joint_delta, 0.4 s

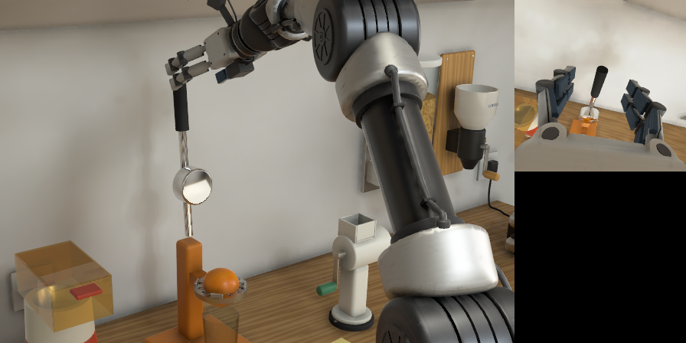R joints 67 40 59 47 29 -55, 427 -688 1480, 65 -60 -47, -68 -74 1, 88. Torso joints 285. Camera 123 588 1726, 14 -94 -31, -99 -15 2

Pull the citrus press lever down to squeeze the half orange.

R484615339431522583460
